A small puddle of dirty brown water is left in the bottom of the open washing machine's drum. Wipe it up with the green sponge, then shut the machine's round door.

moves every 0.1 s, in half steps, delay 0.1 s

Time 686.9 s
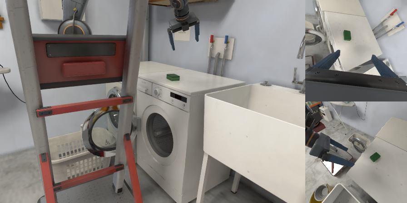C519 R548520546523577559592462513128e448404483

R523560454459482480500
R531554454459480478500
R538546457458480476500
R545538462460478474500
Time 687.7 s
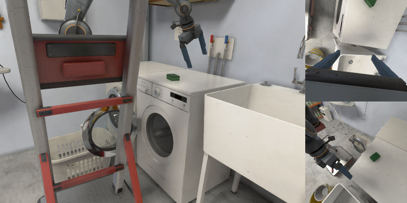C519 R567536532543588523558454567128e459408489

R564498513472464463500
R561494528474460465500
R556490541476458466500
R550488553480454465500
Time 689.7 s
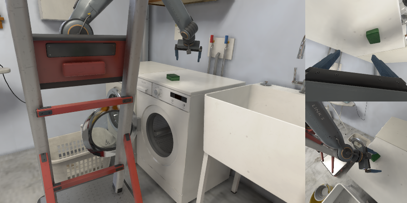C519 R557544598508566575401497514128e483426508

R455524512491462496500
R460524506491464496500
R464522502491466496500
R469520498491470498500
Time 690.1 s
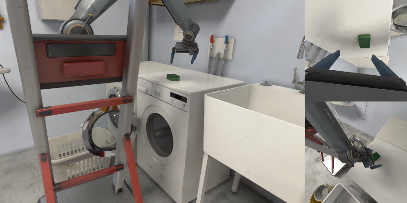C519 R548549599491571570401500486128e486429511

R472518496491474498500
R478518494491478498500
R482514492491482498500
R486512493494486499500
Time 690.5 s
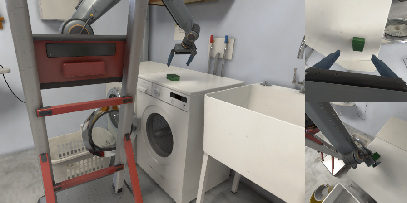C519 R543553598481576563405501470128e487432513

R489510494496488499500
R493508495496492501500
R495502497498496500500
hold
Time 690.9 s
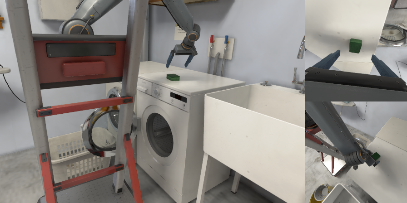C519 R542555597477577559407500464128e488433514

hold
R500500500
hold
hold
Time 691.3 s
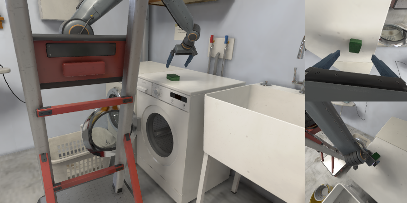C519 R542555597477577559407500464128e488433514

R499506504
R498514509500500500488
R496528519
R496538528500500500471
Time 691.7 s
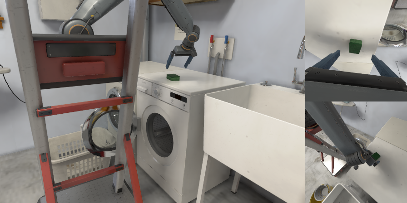C519 R541558599477577559407500464128e489435516

R495544532
R493546532500502500460
R491546533500502500472
R491544533
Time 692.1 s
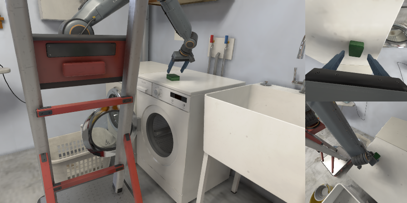C519 R540568606477577559407500464086e492441522

R492538528
R492530522
R493520516
R496512509
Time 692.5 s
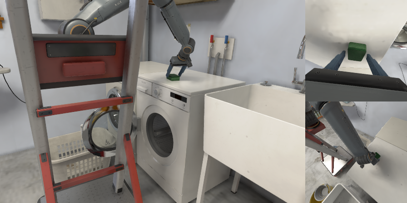C519 R538575611477577559407500464086e493446526

R499504504
hold
R500498500500500500460
R500500500500500500460
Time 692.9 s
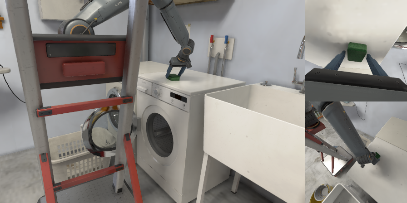C519 R538575612477577559407500464086e493446526

R500500500500500500460
R500500500500500500468
hold
hold
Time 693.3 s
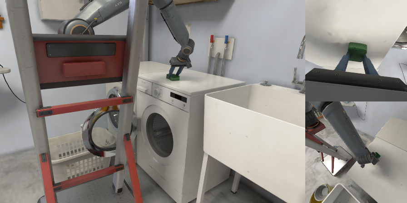C519 R538575612477577559407500464048e493446526

hold
hold
hold
hold
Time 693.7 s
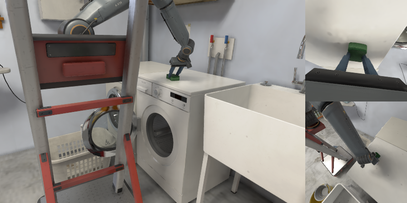C519 R538575612477577559407500464047e493446526

R498490498500502500500
R493478495500504498500
R477468487498512498500
R458466476496522499500
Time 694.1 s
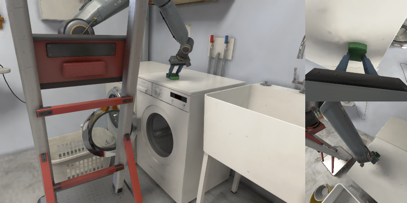C519 R536571610480578560405500468047e490441525

R441472465496530499500
R430484460496534499500
R424490453496536501500
R424490451496536501500
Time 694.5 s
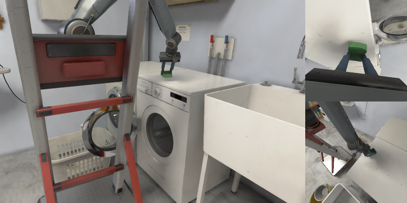C519 R522567602496579561400500493046e476426519

R424490449498536500500
R422492451498536500500
R431500453496534501500
R436506459497532503500
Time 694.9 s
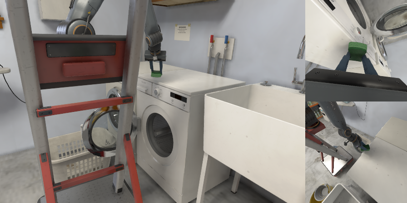C519 R505565592512580559402501519046e461416515

R445514463497532503500
R450522466497532503500
R457534470495534503500
R463544471495534503500
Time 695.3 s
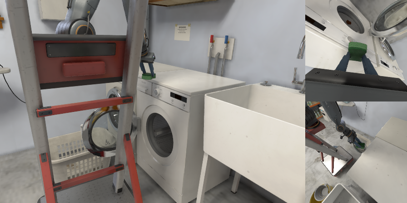C519 R494570584524582552410500543046e454414517

R469554470495534503500
R479564470497536503500
R488572472498538500500
R501576477500536498500
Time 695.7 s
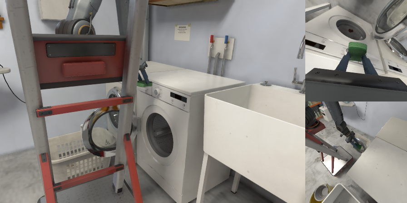C519 R489584578535584542424500565046e454421530

R510572481502534498500
R517562486503528497500
R516544490503520495500
R514528497502514498500
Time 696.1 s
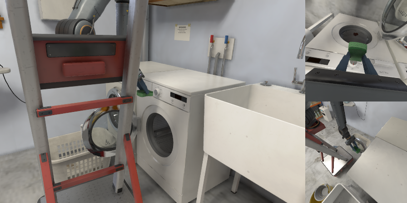C519 R492597575545582535439500579046e457433544

R508514500502508498500
R504506499
R500502500500500500500
hold
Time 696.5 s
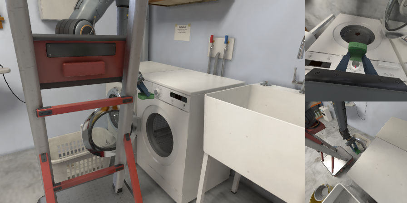C519 R494599575547581534442500581046e458436546

hold
hold
R500502500
R500510502e498510502
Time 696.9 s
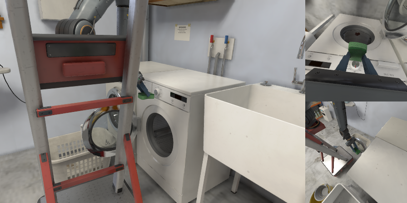C519 R494599575547582534442500581046e458436546

R500524502e498524502
R498536502e499536504
R498546500e502546510
R500552500e505552513
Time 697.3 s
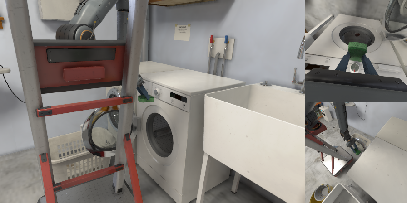C519 R493607575547582534442500581046e458443548

R500550500e506550511
R500544500e504544507
R500542500e501542506
R500540500e501540504
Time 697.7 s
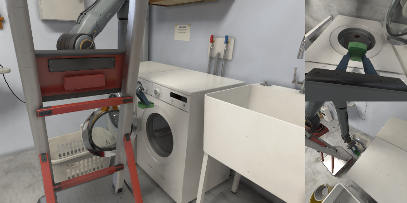C519 R493617575547582534442500581046e459454550

R500540498e501540504
R500538498e500538502
R500542500e503542505
R500540500e503540503
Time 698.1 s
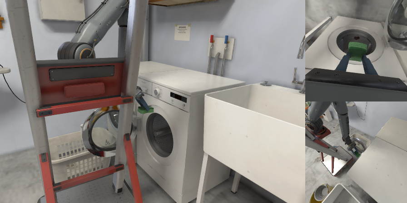C519 R493626575547582534442500581046e460463551

R500542498e503542503
R502538498e502538502
R502530498e499530496
R502516498e497516495
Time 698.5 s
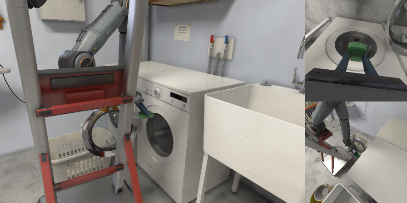C519 R494634575547582534442500581046e460471551

hold
hold
hold
hold
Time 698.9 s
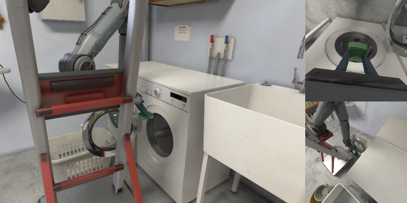C519 R494635575547582534442500581046e460471550

hold
R505514505
R515530511500502500500
R527552521
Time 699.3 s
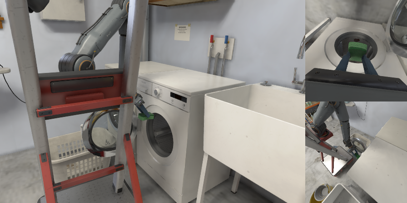C519 R495638576547582533442500582046e462474552

R537572531502502498500
R542586536502502498500
R542590536500504500500
R544590535500504500500
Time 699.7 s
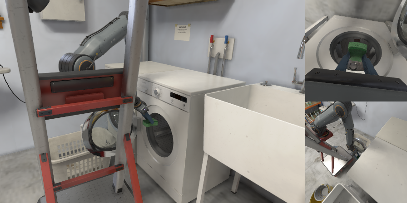C519 R504655583548581533444500583046e471492561

R547588537502504498500
R547588537
R547586539503502497500
R550584541503502495500
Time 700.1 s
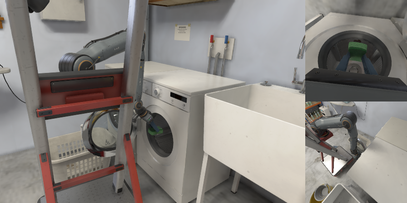C519 R514675591550580532446500584046e477512566

R550582544505504493500
R553578548506504491500
R556574551508504488500
R561570554507504486500
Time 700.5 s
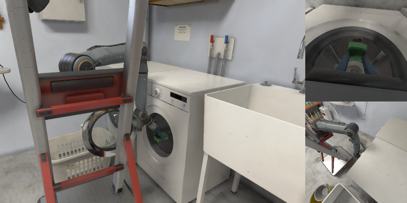C519 R526692602556575534449500586046e480533569

R561568554509502486500
R556570553509502486500
R553576548508502488500
R542582536
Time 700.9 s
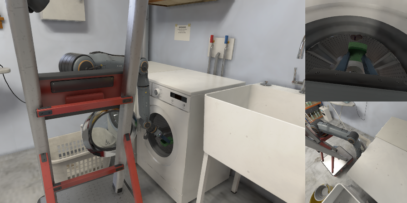C519 R538708613564568536450500587046e479557568

R536588523500498500500
R532588516496496509500
R531584510493494514500
R526578507491494516500
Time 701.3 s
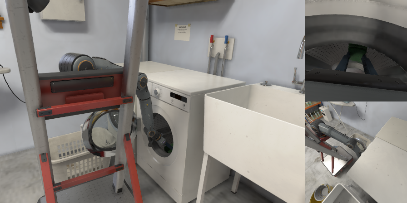C519 R546727617560571536449500586046e479578561

R519572502490496519500
R513538503
R507512505
R517502511502500498500
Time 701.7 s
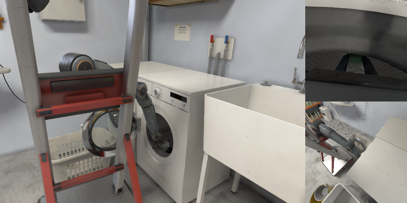C519 R549735618554577533447500585047e479587557

R528500518505500495500
R536502525503502495500
R538502523501502496500
R531488502501502487500
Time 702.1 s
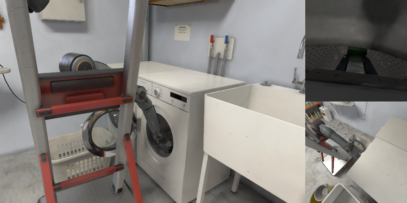C519 R556735622557575534448500585047e477594553

R524474478502502481500
R523476466498502482500
R527488462494504489500
R521514473490508500500
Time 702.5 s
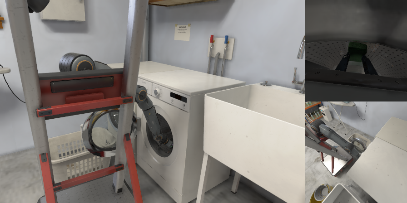C519 R562731616565569532450507586047e480591553

R510532490490508510500
R488526490493506514500
R469512478496504509500
R456508468495506507500
